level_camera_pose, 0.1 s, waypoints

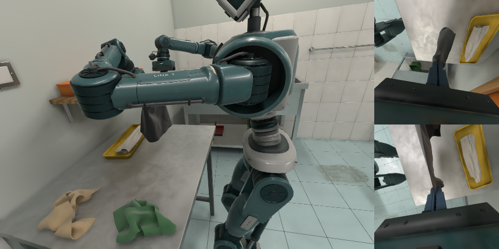R -138 189 924, -7 98 -21, -96 -1 28, 2. L -201 183 706, 19 89 42, -90 0 43, 2. Base. Camera 1330, -4 42 91, 99 10 0
R465547481493598479404499528002 L450546427519589542410500543002 B500500500

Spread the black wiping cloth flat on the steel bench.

R465547481494598482404499528000 L450546427516593533409501541001
